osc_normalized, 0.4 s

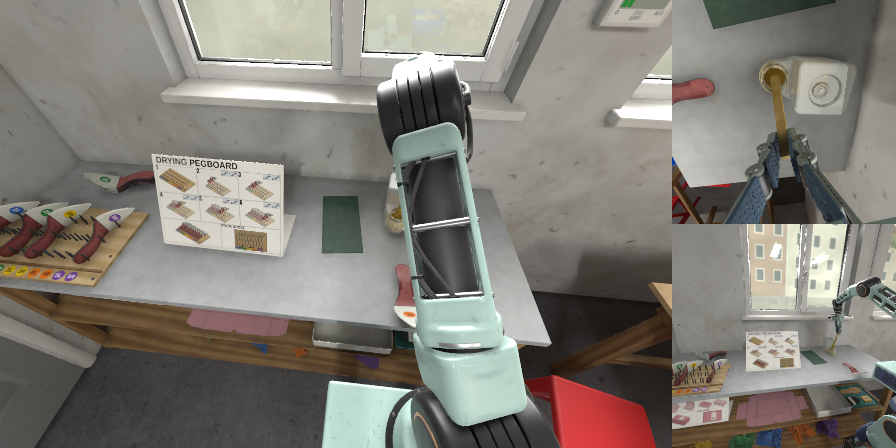R 672 -47 239, 5 -25 -97, 98 18 1, 13. Base. Head 6 49. Camera -2 143 762, 66 7 -75, 10 -99 0

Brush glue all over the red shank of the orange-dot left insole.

[-0.003, 0.010, 0.024, -0.022, -0.002, -0.003, 0.86, 0.000, 0.000, 0.000, 0.000, 0.000]
